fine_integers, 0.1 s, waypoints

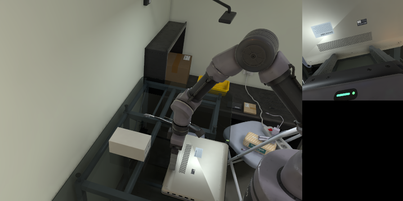R 456 -98 35, 0 0 -100, 0 100 0, 110. Camera 377 641 818, 22 -79 -57, -95 -30 6
45578,-9829,3513,-8,31368,4,10980

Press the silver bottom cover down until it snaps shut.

45312,-10002,3914,-6,31404,12,10981
